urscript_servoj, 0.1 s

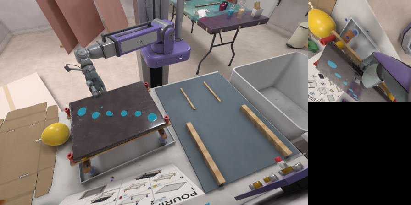R joints 71 93 47 56 -84 95, 431 -472 141, 98 21 6, 6 -3 -100, 11, tips 18 40 121, 25 67 123, 4 66 122, -15 65 122, -28 74 108. Torso joints 513. Base. Camera 966 -353 639, -62 19 -76, 32 95 -3
servoj([1.2306, 1.6244, 0.047, 0.9703, -1.4708, 1.6498])
rq_move(224)
set_thumb([0.018, 0.040, 0.121])
set_index([0.025, 0.067, 0.123])
set_middle([0.004, 0.066, 0.122])
set_ring([-0.015, 0.065, 0.122])
set_little([-0.028, 0.074, 0.108])
set_torso([0.513])
set_base([0.000, 0.000, 0.0000])

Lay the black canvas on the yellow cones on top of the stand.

servoj([1.2167, 1.6472, 0.053, 0.9038, -1.5015, 1.7020])
rq_move(255)
set_thumb([0.021, 0.068, 0.106])
set_index([0.023, 0.057, 0.121])
set_middle([0.005, 0.052, 0.116])
set_ring([-0.014, 0.055, 0.119])
set_little([-0.027, 0.074, 0.107])
